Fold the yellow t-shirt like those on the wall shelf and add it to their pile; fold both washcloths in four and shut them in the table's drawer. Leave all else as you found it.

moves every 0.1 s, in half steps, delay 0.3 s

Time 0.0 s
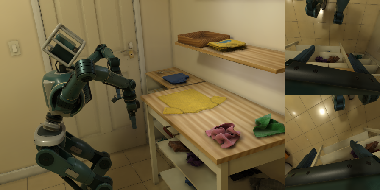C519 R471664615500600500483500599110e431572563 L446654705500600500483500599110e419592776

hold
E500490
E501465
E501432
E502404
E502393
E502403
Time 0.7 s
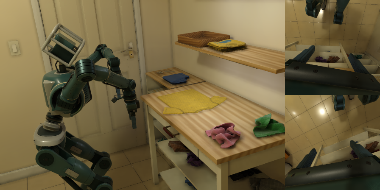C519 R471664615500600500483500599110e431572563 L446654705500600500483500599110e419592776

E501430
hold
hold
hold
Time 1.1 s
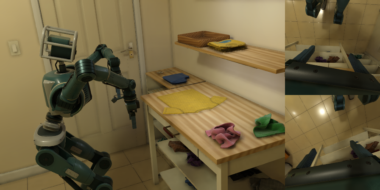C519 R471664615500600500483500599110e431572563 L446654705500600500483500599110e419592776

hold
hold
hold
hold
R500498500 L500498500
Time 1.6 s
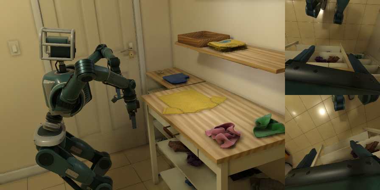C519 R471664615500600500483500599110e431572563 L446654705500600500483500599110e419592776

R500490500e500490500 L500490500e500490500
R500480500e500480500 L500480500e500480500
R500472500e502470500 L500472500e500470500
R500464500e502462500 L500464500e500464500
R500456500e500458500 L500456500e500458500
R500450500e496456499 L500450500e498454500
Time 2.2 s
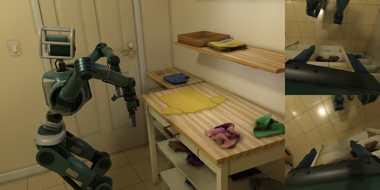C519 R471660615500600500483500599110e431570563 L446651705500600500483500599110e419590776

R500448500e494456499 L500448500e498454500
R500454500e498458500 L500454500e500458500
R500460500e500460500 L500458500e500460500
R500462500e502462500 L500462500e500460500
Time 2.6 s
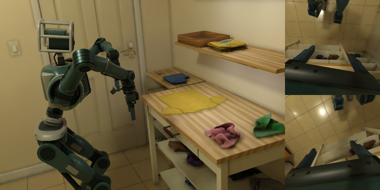C519 R471650615500600500483500599110e430561563 L446640705500600500483500599110e419581776

R500460500e500460500 L500462500e500460500
R500462500e502460500 L500462500e500460500
R500460500e500458500 L500460500e500460500
R500460500e500458500 L500460500e500460500
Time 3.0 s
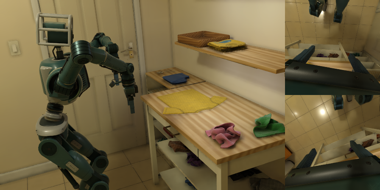C519 R471641615500600500483500599110e430552562 L446631705500600500483500599110e419572776

R500460500e500460500 L500458500e500460500
R500462500e500460500 L500460500e500460500
R500458500e500460500 L500460500e500458500
R500460500e500460500 L500462500e500460500
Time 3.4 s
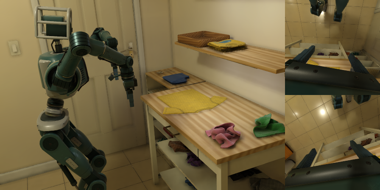C519 R471632615500600500483500599110e430543562 L446622705500600500483500599110e419563776

R500460500e500460500 L500460500e500460500
R500460500e500460500 L500460500e500460500
R500458500e500460500 L500458500e500460500
R500460500e500460500 L500460500e500460500
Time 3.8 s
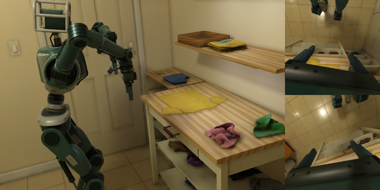C519 R471623615500600500483500599110e430534562 L446613705500600500483500599110e419554776

R500462500e502460500 L500462500e500460500
R500460500e502458500 L500460500e500460500
R500460500e502458500 L500460500e500460500
R500460500e500458500 L500458500e500458500
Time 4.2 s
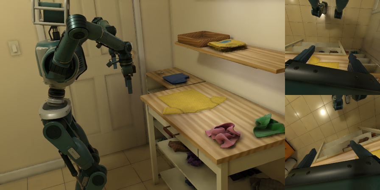C519 R471614615500600500483500599110e430526562 L446604705500600500483500599110e419545776

R500462500e502458500 L500462500e500458500
R500468500e506460503 L500468500e502460500
R500478500e506468503 L498478500e502472500
R500488500e502484500 L500488500e500484500
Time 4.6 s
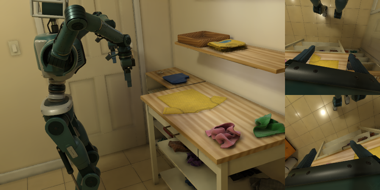C519 R471605615500600500483500599110e430516562 L446595705500600500483500599110e419536776

hold
hold
hold
hold
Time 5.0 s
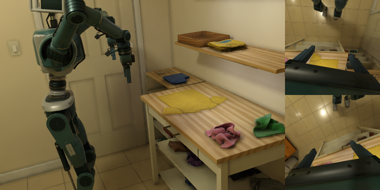C519 R471601615500600500483500599110e431510563 L446592705500600500483500599110e419530776

R500498500 E500501
E500514
E500540
E500567
E500580
E500571
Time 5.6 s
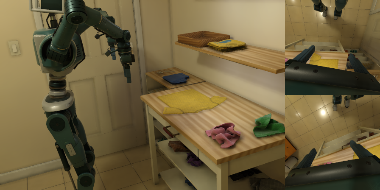C519 R471601615500600500483500599110e431510563 L446591705500600500483500599110e419530776

E500545
hold
hold
hold
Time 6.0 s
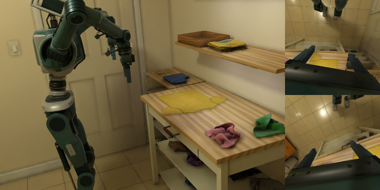C519 R471601615500600500483500599110e431510563 L446591705500600500483500599110e419530776

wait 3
B501500500
B508500503
B519499507
B531499511
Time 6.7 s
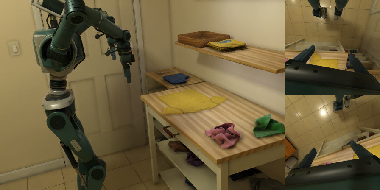C519 R471601615500600500483500599110e431510563 L446591705500600500483500599110e419530776

B541499514
B549498517
B556498520
B561498521
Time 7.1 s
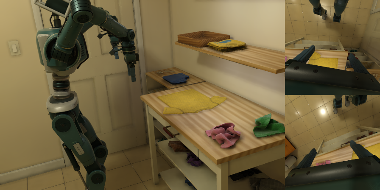C519 R479601617500600500481500598110e440510565 L452591708501600500481500598110e424530778

B564499522
B565499523
B563499523
B559498521
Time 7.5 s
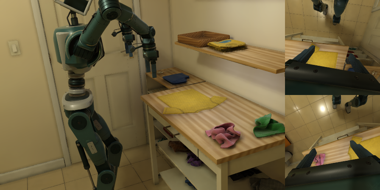C519 R505601627500600500476500597110e469510573 L474591716500600500475500597110e441530784

B554498519
B546499516
B537499513
B526499509
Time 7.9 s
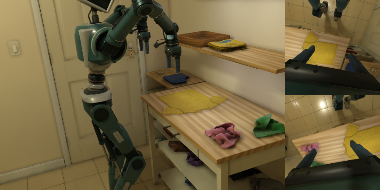C519 R535601642500600500469500595110e503510584 L498591728500600500469500595110e460530794

B515499505
hold
hold
hold
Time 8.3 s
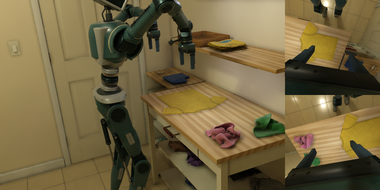C519 R553601651500600500465500594110e523510592 L512592736500600499465500594110e472530800

hold
hold
hold
hold
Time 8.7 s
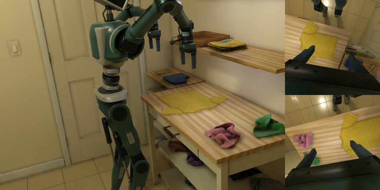C519 R553601651500600500465500594110e524510593 L512591736500600500465500594110e472530800

hold
R500504500 L500504500
R500516500e500514500 L500516500e500514500
R500528500e500530500 L500528500e500530500
R500538500e498540499 L500538500e500540500
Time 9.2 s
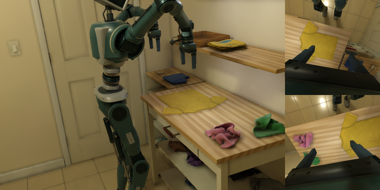C519 R554601651500600500465500594110e524510593 L512591736500600500465500594110e473530800

R500544500e502542501 L500546500e500544500
R500552500e505544504 L500552500e502546501
R500548500e504544501 L500546500e502544501
R500542500e500542500 L500540500e500540500
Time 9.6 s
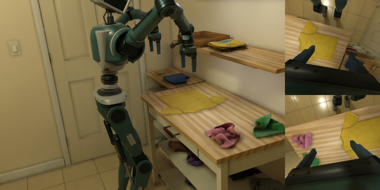C519 R554607651500600500465500594110e524515593 L513597736500600500465500594110e473535800

R500538500e498540499 L500538500e500540500
R500540500e500540500 L500542500e500542500
R500540500e500540500 L500542500e500540500
R500538500e500540500 L500538500e500538500
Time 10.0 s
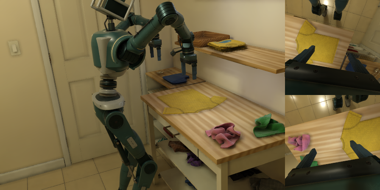C519 R554617651500600500465500594110e525525593 L513607736500600500465500594110e473545800

R500538500e500538500 L500536500e500538500
R500538500e500538500 L500538500e500538500
R500538500e500538500 L500538500e500538500
R500536500e498538499 L500536500e500538500
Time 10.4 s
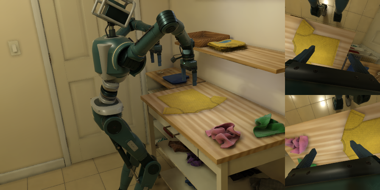C519 R554626651500600500465500594110e525534593 L513617736500600500465500594110e473554800

R500538500e500540500 L500538500e500540500
R500538500e500540500 L500538500e500538500
R500538500e500540500 L500538500e498538499
R500530500e496538499 L500530500e498534499
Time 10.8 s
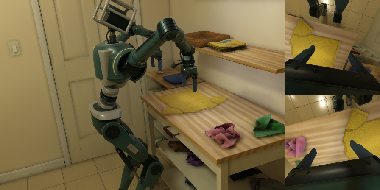C519 R554635651500600500465500594110e525542593 L513625736500600500465500594110e473562800

R500520500e494530498 L500520500e498528499
R500508500 L500508500
R500502500
hold
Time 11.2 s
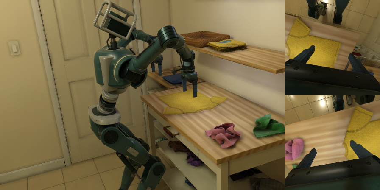C519 R554642651500600500465500594110e525551593 L512633736500600500465500594110e473571800

hold
hold
E500502
E500518
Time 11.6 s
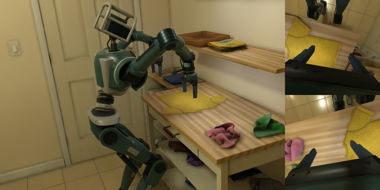C519 R554643651500600500465500594110e524552593 L512634736500600500465500594110e473572800

E500545
E500569
E500574
E500557
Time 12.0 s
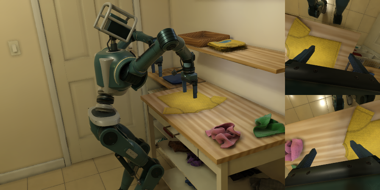C519 R554643651500600500465500594110e524552593 L512634736500600500465500594110e473572800

hold
hold
hold
hold
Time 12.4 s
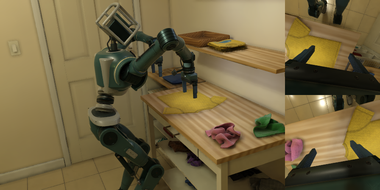C519 R554643651500600500465500594110e524552593 L512634736500600500465500594110e473572800

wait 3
L501500498
L498502493495498502500
L494502483488496504500
L490502471483496506500e499506504
L488500459476494508500e497504503
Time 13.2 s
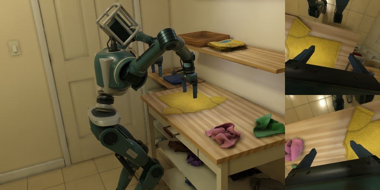C519 R554643651500600500465500594110e524552593 L513634736500600500465500594110e473572800

L485496448468490512500e499510504
L484490439463486514500e497514507
L485482430456482516500e497518509
L487472425451478518500e494520511
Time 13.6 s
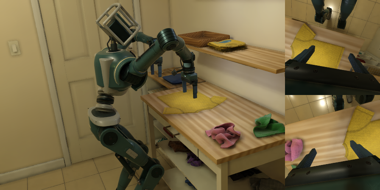C519 R554644651500600500465500594110e524552593 L511634729496599487461511592110e472574801

L495458421445474522500e493522512
L503444422442468525500e493524512
L517432427439462526500e491526514
L531422435436456529500e491528512
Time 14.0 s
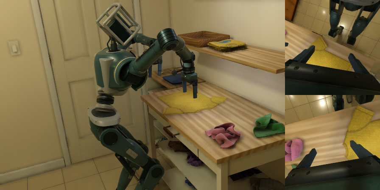C519 R554643651500600500465500594110e524552593 L507630715489588455447533578110e472577802

L549412450435450536500e491530512
L567408469434444539500e489530511
L586412494435440544500e487532512
L604424520438436547500e484532515
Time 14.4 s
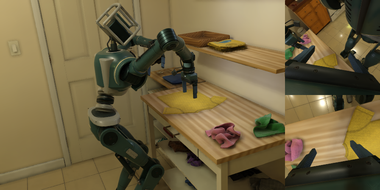C519 R554644651500600500465500594110e524553593 L511616698492556418421547540110e470582805

L615442545442432553500e484534513
L621468571444428558500e482536513
L620498592446426563500e481534512
L608532604451428569500e484532509
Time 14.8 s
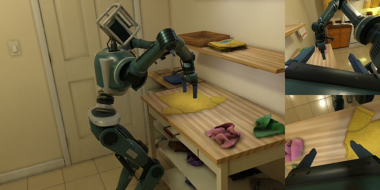C519 R554644651500600500465500594110e524552593 L529597696522514404404523481110e468588807

L588560601452432576500e490526505
L566576587451438580500e499528502
Re502494501 L540588570453442581500e504526500
L517598562455444579500
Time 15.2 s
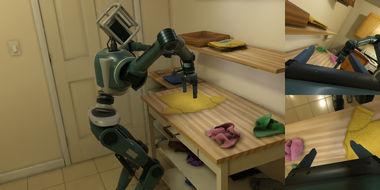C519 R554644651500600500465500594110e524552593 L554596715567501426431464437110e464595810

L498610557458442578500
L479608550461444575500e508522496
L461606543467446571500e505524498
L444600537474448569500e505522498
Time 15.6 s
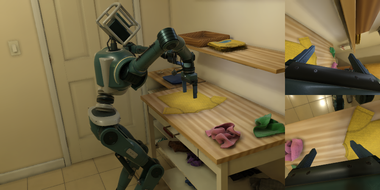C519 R554644651500600500465500594110e524552593 L564615732586529457499418443110e464600810

L433592531479452567500e506520496
L426582526485454563500e506522496
L421570522491458559500e505516498
L416560518494462555500e506516496
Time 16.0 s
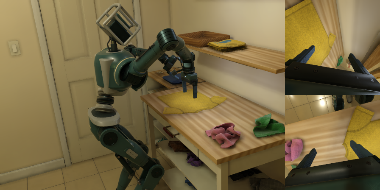C519 R554643651500600500465500594110e524553593 L556638742572566479562425478110e465605809

L419546517497466548500e504514495
L424534514500470545500e503514497
L431526513502476539500e503512497
L441518510503480533500e501510498
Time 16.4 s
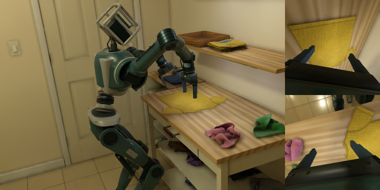C519 R554644651500600500465500594110e524552593 L539654746542590490591459509110e466609809

L445514509504482529500e501510498
L457508507504488523500e503506497
L468504505504492517500e503508497
L479502505502494511500e501506498
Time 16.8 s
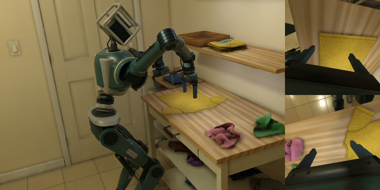C519 R554644651500600500465500594110e524552593 L523660749514599496595487527110e466612808

L489502502502496507500
hold
hold
hold
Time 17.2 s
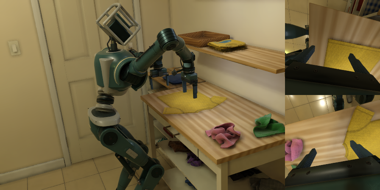C519 R554644651500600500465500594110e524552593 L515661750501600499594499534110e466614808

hold
R499500502504506501500
R497498503510512502500
R497496503516520504500e487504478
R497494507521528506500
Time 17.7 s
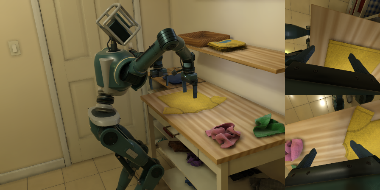C519 R554644652500600500465500594110e524552593 L515662750500600500594500535110e467614808

R498490512527536508500e477512464
R496486516534542511500e471516457
R499480521540548513500e469522452
R503476527546552515500e468530448
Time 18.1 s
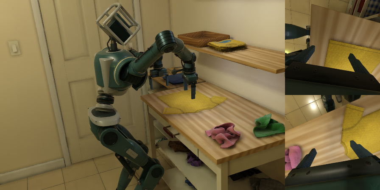C519 R553642653498599514483486597110e522554588 L515662750500600500594500535110e467613808

R507470533552558520500e465540444
R513460535559564526500e466552442
R519452535563566532500e468562443
R525446535567566538500e470570448
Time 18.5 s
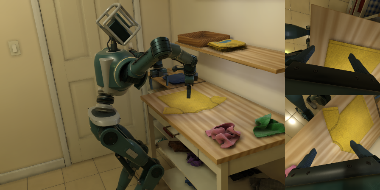C519 R553638658499589546522456587110e515559578 L515662750500600500594500535110e467614808

R532444535573566544500e476580455
R537442531574564553500e483590460
R539444527575560562500
R539452527579556570500
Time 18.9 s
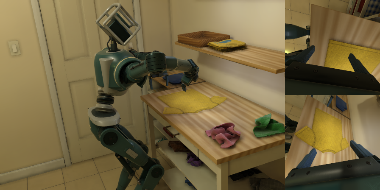C519 R558627666512558581570437535110e508572566 L515662750500600500594500535110e467614808

R538466529576550577500
R536480535574542587500
R534498540571538601500
R527516553568532615500
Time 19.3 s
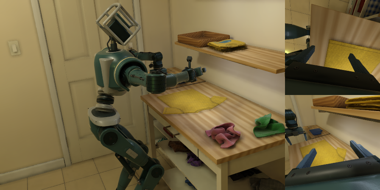C519 R566615672534517593593480470110e506592559 L515662750500600500594500535110e467614808

R517542564560530625500e560578552
R503562565547526626500e560560557
R486574565537526625500e560544561 L500500500
R468582558524526618500e554532561
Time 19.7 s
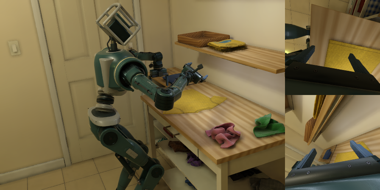C519 R573616682551504586560569460110e514615564 L515662750500600500594500535110e467614808

R451582552512526611500e552520560
R439582543502526603500e550512561
R430578534492526595500e547504558
R421572522485528586500e543498561
